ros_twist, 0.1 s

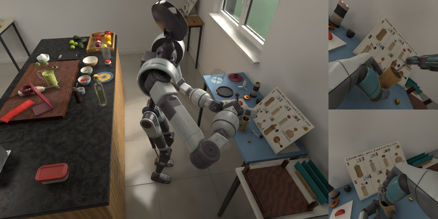R 644 -15 1031, 19 67 -71, 96 -29 -1, 1, tips 22 43 153, 24 73 155, 9 56 78. L 643 -1 908, 55 -79 -26, -82 -57 1, 28, tips 21 -24 153, 22 -90 154, 9 -55 78. Base. Camera 217 -1126 2036, -12 71 -69, 99 17 0

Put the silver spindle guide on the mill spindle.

right_twist: {linear: {x: -0.002, y: 0.010, z: -0.026}, angular: {x: 0.00, y: 0.00, z: 0.00}}
right_gripper: {position: 0.000}
right_thumb: {thumb_x: 0.000, thumb_y: 0.000, thumb_z: 0.000}
right_index: {index_x: 0.000, index_y: 0.000, index_z: 0.000}
right_middle: {middle_x: 0.000, middle_y: 0.000, middle_z: 0.000}
left_twist: {linear: {x: 0.000, y: 0.000, z: 0.000}, angular: {x: 0.00, y: 0.00, z: 0.00}}
left_gripper: {position: 0.013}
left_thumb: {thumb_x: 0.000, thumb_y: 0.000, thumb_z: 0.000}
left_index: {index_x: 0.000, index_y: 0.000, index_z: 0.000}
left_middle: {middle_x: 0.000, middle_y: 0.000, middle_z: 0.000}
cmd_vel: {linear: {x: 0.000, y: 0.000}, angular: {z: 0.00}}
